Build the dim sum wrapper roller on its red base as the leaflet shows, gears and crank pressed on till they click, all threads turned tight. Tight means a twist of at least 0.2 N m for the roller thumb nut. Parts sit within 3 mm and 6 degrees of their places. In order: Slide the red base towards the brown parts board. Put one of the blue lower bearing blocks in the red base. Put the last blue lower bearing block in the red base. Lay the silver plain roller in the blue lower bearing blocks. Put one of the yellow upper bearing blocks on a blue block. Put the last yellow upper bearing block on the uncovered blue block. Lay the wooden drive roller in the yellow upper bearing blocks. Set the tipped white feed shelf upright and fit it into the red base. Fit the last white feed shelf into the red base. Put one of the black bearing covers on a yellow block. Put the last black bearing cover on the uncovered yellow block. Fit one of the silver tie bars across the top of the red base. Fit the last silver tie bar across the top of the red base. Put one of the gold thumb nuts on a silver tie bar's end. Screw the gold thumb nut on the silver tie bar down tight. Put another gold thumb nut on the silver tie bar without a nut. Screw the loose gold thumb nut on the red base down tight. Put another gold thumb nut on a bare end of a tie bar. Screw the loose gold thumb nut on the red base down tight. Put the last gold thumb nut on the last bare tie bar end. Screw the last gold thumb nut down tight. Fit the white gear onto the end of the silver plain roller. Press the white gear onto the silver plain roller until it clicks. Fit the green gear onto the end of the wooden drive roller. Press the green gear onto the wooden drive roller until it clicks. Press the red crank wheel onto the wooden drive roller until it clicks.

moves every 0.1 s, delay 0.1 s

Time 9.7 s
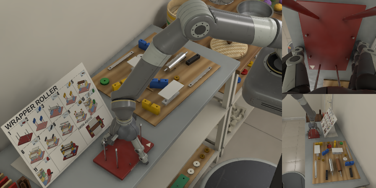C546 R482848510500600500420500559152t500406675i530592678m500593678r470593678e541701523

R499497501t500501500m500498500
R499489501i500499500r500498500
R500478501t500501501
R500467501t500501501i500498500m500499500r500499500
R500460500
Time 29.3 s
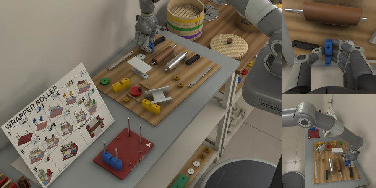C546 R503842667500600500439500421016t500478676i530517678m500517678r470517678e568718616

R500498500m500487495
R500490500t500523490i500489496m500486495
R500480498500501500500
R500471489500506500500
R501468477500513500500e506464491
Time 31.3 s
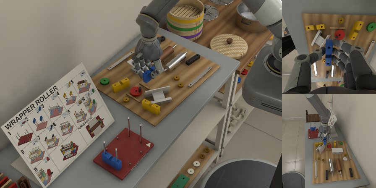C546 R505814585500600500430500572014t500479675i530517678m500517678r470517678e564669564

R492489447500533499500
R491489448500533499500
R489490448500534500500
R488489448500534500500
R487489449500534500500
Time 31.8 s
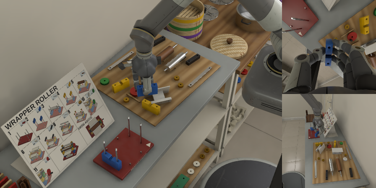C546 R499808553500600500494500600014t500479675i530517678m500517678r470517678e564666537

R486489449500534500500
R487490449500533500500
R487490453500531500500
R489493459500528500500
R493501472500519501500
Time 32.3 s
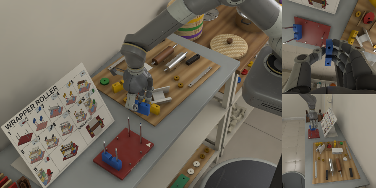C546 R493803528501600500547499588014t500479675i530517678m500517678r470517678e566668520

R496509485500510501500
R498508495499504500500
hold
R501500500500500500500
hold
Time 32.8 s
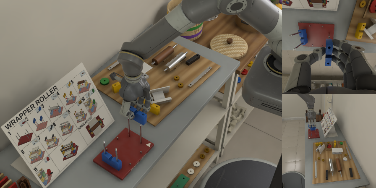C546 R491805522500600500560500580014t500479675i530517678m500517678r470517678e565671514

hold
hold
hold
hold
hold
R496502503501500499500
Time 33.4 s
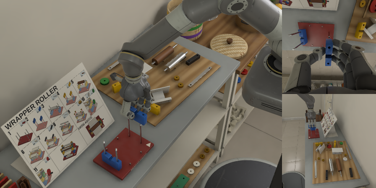C546 R491805522500600500560500580014t500479675i530517678m500517678r470517678e565671514

R493504506502500499500
R493506506502500499500
R496505503501500499500
R499506501
R499505500
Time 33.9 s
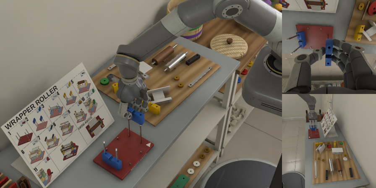C546 R489808524502600503560496580014t500479675i530517678m500517678r470517678e562674513

R500505500
R500505501
R501504501
R500501500
hold
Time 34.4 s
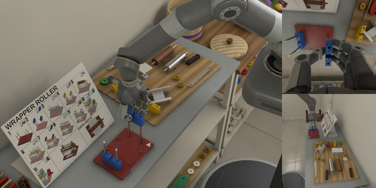C546 R489811524502600503560497580014t500479675i530517678m500517678r470517678e560676513

hold
R500508500
R500519500
R500528500
R500533500
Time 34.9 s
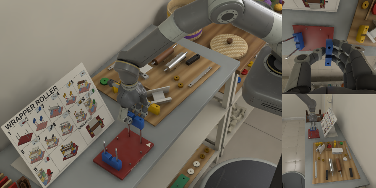C546 R488818524502600503560496580014t500479675i530517678m500517678r470517678e557680512

R500535500
R500535500
R500532501t500522491r500487495
R500527500
R500520500
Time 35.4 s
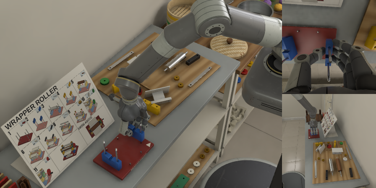C546 R489835524503600503560496580014t500479675i530517678m500517678r470517678e550689512

R499514500
R499507499
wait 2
Rt500517493i500491497m500489496r500490496
Rt500506498i500497499m500496499r500497499
Rt500499500i500501500m500501500r500501500
R500499500t500498500i500502500m500502500r500502500
R500491500t500497500i500503500m500503500r500503500
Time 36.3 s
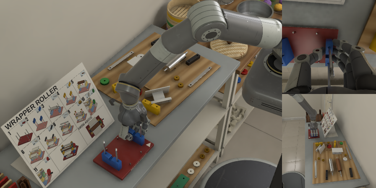C546 R488840524502600503560497580017t500478675i530518678m500518679r470518678e548693511

R500480500t500496500i500504500m500504500r500504500
R500467500t500487500i500513500m500515499r500514500
R501458500t500484500i500516500m500518499r500517500
R501451500t500487500m500514499r500514500
R503450505500498499500i500508500m500507500
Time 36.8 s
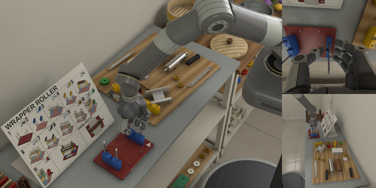C546 R488827524502600502559497580038t500469676i530529678m500530678r470530678e553685512

R512464518500493499500
R521482533500487500500
R528497541500484500500
R530504544500483500500
R530508544500482499500
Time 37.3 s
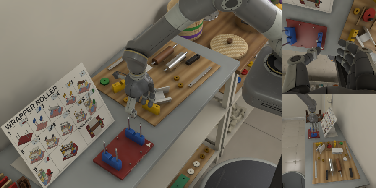C546 R496811536501600503545497589053t500461676i530537678m500537678r470537678e563670520

R529508545500482499500
R528508545499483500500
R527508546499483500500
R526507546500482500500
R525508547500482500500
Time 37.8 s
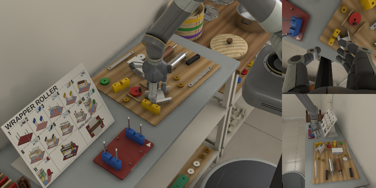C546 R514816563500600502509498600053t500461676i530537678m500537678r470537678e565665543

R523508548500482499500
R522508548500482499500
R520508549500482500500
R519508549499482500500
R517508551499482500500
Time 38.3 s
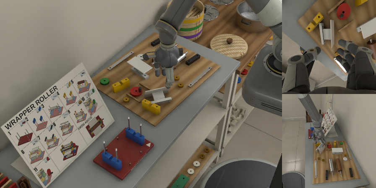C546 R525820590500600501474498597053t500461676i530537678m500537678r470537678e568666565

R515508551500482500500
R512507551500482500500
R511508551500482500500
R511508552500482500500
R511508551500483500500
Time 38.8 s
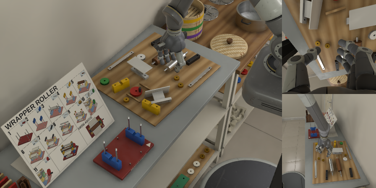C546 R533825618500600500443500582053t500461676i530537678m500537678r470537678e573672587

R509509547500484500500
R508511540500486500500
R505514525500491500500
R502515512501496500500
R500510503
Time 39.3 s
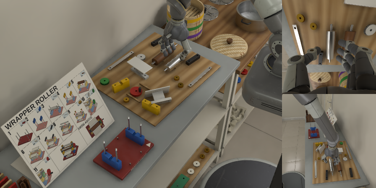C546 R537830638500600499425501566053t500461676i530537678m500537678r470537678e576679599

hold
hold
R501500500
hold
hold
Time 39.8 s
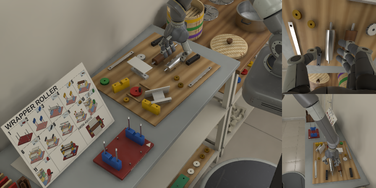C546 R537833639500600500424500565053t500461676i530537678m500537678r470537678e575681600

hold
R501507501
R501514501
R501518501
R501519501
R501517501
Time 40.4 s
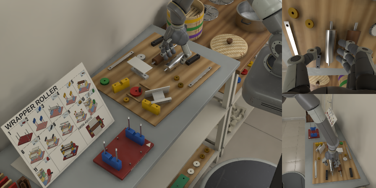C546 R537838639500600500424500566053t500461676i530537678m500537678r470537678e574685602

R500514501
R500508500
R500503500500499500500
hold
R499501500
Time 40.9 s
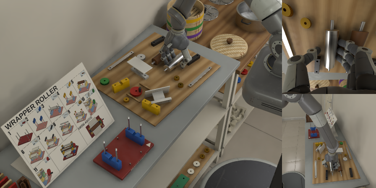C546 R538844639500600500424500565052t500461676i530536678m500536678r470537678e572689604

Rt500504500i500496500m500496500r500496500
Rt500505500i500495500m500495500r500495500
Rm500495500r500495500
Rt500505500i500495500m500495500r500495500
Rt500505500i500495500m500495500r500495500
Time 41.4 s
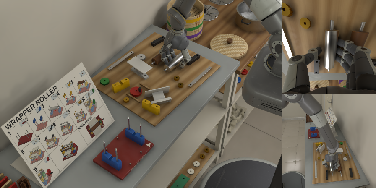C546 R537844639500600500424500565044t500465676i530532678m500532678r470532678e572689605

Ri500500501m500499500r500499500
Rt500504500i500501500
Rt500504501m500501500r500501500
Rt500504500
Rt500505500
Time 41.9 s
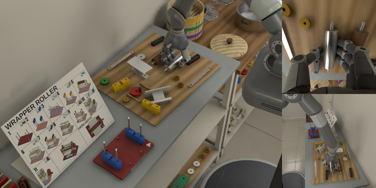C546 R537844639500600500424500565038t500470676i530532678m500532679r470532679e572689605

Rt500501499i500499499m500498499r500498499
Rt500514496i500491498m500491498r500491498
Rt500527488i500483495m500483495r500483495
Rt500536482i500479494m500478493r500478493
R500497500
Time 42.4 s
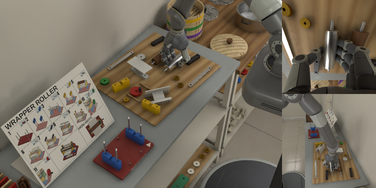C546 R537845639500600500424500565033t500474675i530530678m500530678r470530678e572689605

R500489500i500479494m500478493
R500480499r500478493
R498471491
R495466481e509473483
R492472466e503474477
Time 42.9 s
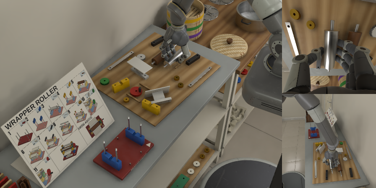C546 R536833635500600500424500565032t500475675i530530678m500530678r470530678e575680599

R490482455
R488487450500499500500
R487488450
R487488450499499500500
R486488450
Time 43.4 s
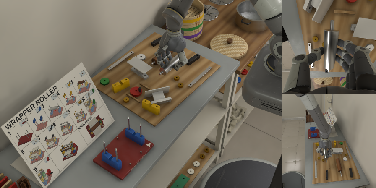C546 R530826609500600500423499564032t500475675i530530678m500530678r470530678e572670583

R486488451
R485489451500499500500
R484488451
R484488451
R482488452499499500500
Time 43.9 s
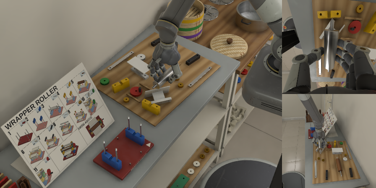C546 R523820584500600501423499563032t500475675i530530678m500530678r470530678e569666569

R481489452
R480488453500499500500
R479488454500499500500
R478488454
R477489454
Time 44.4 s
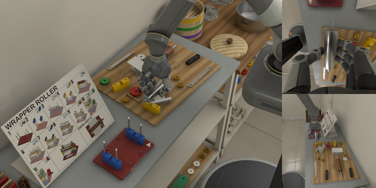C546 R512814558500600500422500562032t500475675i530530678m500530678r470530678e567663553

R475489455500499500500
R474488456
R473488456
R472489457499499500500
R472489457
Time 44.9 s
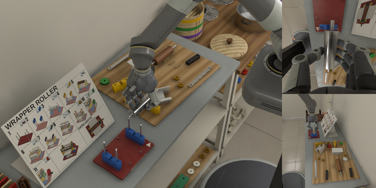C546 R496808531501600500421500561032t500475675i530530678m500530678r470530678e563667537

R472489457500499501500
R472490457500499501500
R473495459t500533484
R479514469
R487534479
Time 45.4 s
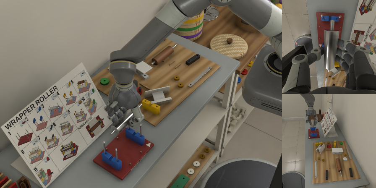C546 R482805511500600500420500560032t500475675i530530678m500530678r470530678e558673528

R494543491
R499540498
R501531502
R501521502
R501510501
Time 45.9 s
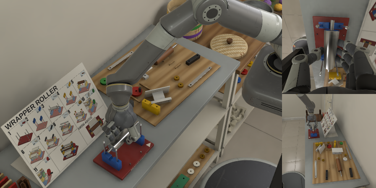C546 R480826507500600500420500560032t500475675i530530678m500530678r470530678e548686523

R501502500
hold
R501499501500499500500
hold
R500499500
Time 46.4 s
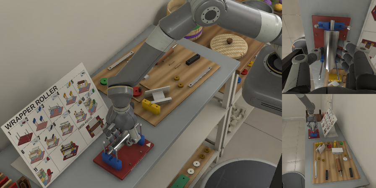C546 R480828507500600500420500560032t500475675i530530678m500530678r470530678e547688523

hold
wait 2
R501504501
R502509502499499501500
R501510502
R500507501
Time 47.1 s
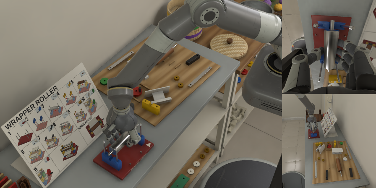C546 R480830507500600500419500559032t500475675i530530678m500530678r470530678e547689524

R500507500
R500509500
R500511501
R500511501
R501506500
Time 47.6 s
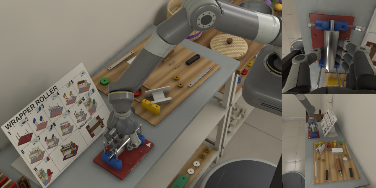C546 R480836507500600499419500559032t500475675i530530678m500530678r470530678e544693524

R501501500
hold
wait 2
R500500500t500525490i500484495m500483495r500483495
Rt500509498i500494499m500494499r500494499
Rt500499500i500501500m500501500r500501500
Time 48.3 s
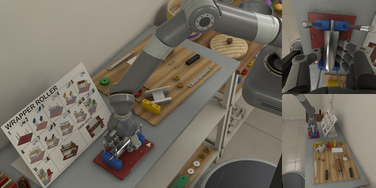C546 R480838507499600499419500559032t500475675i530530678m500530678r470530678e544694523

Rt500498500i500502500m500502500r500502500
Rt500498499i500503500m500503500r500503500
R500499500t500497499i500504500m500504500r500504500
Rt500491500i500506500m500505500r500506500
Rt500491501i500504500m500503500r500503500
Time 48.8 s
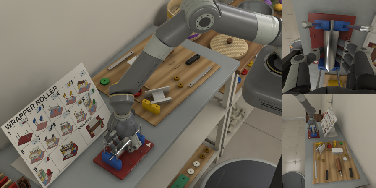C546 R480838507499600499419500559040t500471675i530534678m500534678r470534678e544694523

Ri500500499m500501500r500501500
Ri500498500m500499500r500499500
hold
hold
R501498500
R501490500
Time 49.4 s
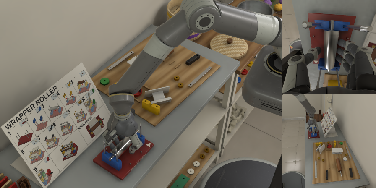C546 R480838507499600499419500559050t500463676i530535678m500536678r470536678e544694523

R500480500
R500468501
R500459501
R501452503
R502453509500501499500
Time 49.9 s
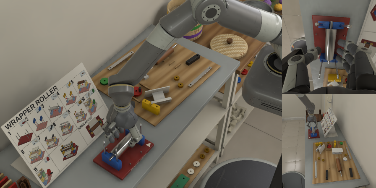C546 R480822507499600499419500559050t500463676i530535678m500536678r470536678e551682525

R505470526500503499500
R507491544500504499500
R507505552500505499500
R507509553500506499500
R505509552501506500500
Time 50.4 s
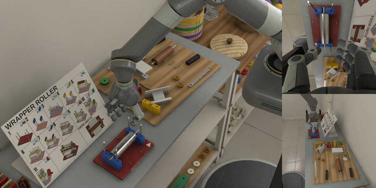C546 R483812524499600499423500563050t500463676i530535678m500536678r470536678e555675533

R504509552501505500500
R500510553500505500500
R498510553500505500500
R494510553500505500500
R491509551500505500500
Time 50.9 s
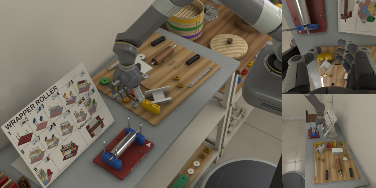C546 R484818556500600500430500572050t500463676i530535678m500536678r470536678e552679550

R488509551500506500500
R485509550501505500500
R483509550501505500500
R482509549500505500500
R483510545500504501500
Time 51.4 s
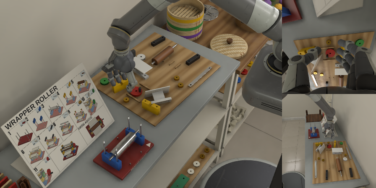C546 R477822581500600500437500578050t500463676i530535678m500536678r470536678e547687561

R486511538501504501500
R491514523
R496515510
R499510503
R499503501
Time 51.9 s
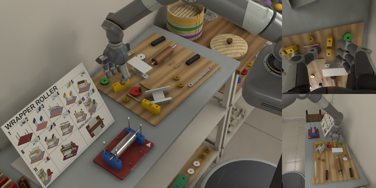C546 R471830597500600500441500581050t500463676i530535678m500536678r470536678e543700569

hold
hold
hold
R501504500t500505500i500495500m500495500r500495500
R501507500
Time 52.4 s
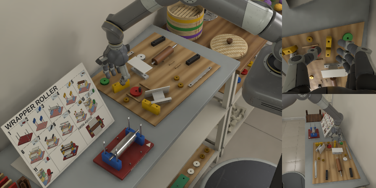C546 R470830598500600500441500581050t500463676i530535678m500536678r470536678e543700569

R501508501500501500500t500505500i500495500m500494500r500495500
R501509501t500505500i500495500m500494500r500495500
R501514501i500498500m500498500r500498500
R501518500t500510498i500494499m500495499r500494499
R501517500t500503499i500498499m500498499r500498499
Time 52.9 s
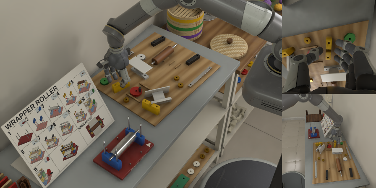C546 R471837598500600500442500581035t500470676i530529678m500528678r470529678e542704570

R500514500t500510497i500494498m500493498r500494498
R500507500t500497501i500501500m500501500r500500501
Ri500501501r500501501
Rm500503501
R500500500t500497501
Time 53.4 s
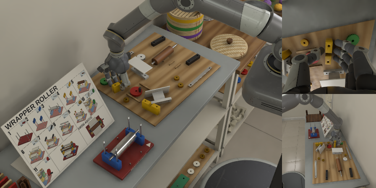C546 R471841598500600500442500581031t500472675i530527678m500527678r470527678e540707571

Rt500503500i500497500m500497500r500496500
Rt500505500i500495500m500496500r500495500
Rm500496500r500495500
Rt500504500i500495500m500496500r500495500
Rt500504500i500495500m500496500r500495500
Rt500504500i500495500m500496500r500495500
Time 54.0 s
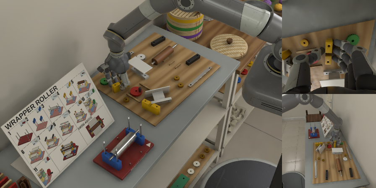C546 R471842598500600500442500581024t500476676i530522678m500523678r470522678e540707571

Rt500504500i500495500m500496500r500495500
Rt500499500i500499500m500496500r500499500
Rt500499500i500501500m500496501
Rm500499501
Rt500510497i500495498m500497499r500494498
Rt500519493i500489497m500493497r500490497
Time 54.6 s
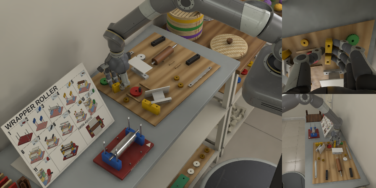C546 R471841598500600500442500581018t500476676i530519678m500518679r470518678e540707571

R500499500t500525489i500486495m500489495r500487495
R500491500m500489495r500487495
R500481500i500487495m500488495
R500468498500501500500e509478499
R500461494500502500500
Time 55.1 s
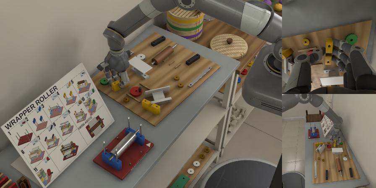C546 R471838598500600500442500581014t500480675i530517678m500517678r470517678e541705570

R500462481500506500500
R500468467499511499500
R499476456500515499500
R499484451500516499500
R499488449500517500500
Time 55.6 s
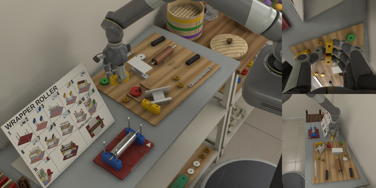C546 R471820585500600500456500590014t500480675i530517678m500517678r470517678e546690561

R499487450500517500500
R499487450500517499500
R499487450500517499500
R499488450500517500500
R499487451500517500500
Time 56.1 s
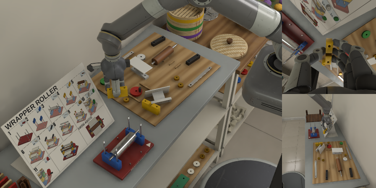C546 R470813557500600500487500599014t500480675i530517678m500517678r470517678e548684542

R500487450499516500500
R499487450500516500500
R499487450500517500500
R499487449500517500500
R499487450500517500500
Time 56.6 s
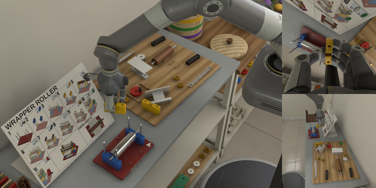C546 R470806530500600500519500598014t500480675i530517678m500517678r470517678e552681525

R499488450500517499500
R499488450500517499500
R499489452500516500500
R500497457499514500500
R500507465499512500500
